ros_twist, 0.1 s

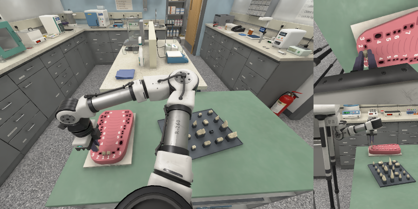R 535 249 118, 0 -1 -100, 100 0 0, 13. Base. Head -3 42. Camera 254 -5 608, 74 -5 -67, -6 -100 0

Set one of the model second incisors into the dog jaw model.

twist: {linear: {x: 0.001, y: 0.001, z: -0.022}, angular: {x: 0.00, y: 0.00, z: 0.00}}
gripper: {position: 0.000}
cmd_vel: {linear: {x: 0.000, y: 0.000}, angular: {z: 0.00}}
head: {pan: 0.00, tilt: 0.00}
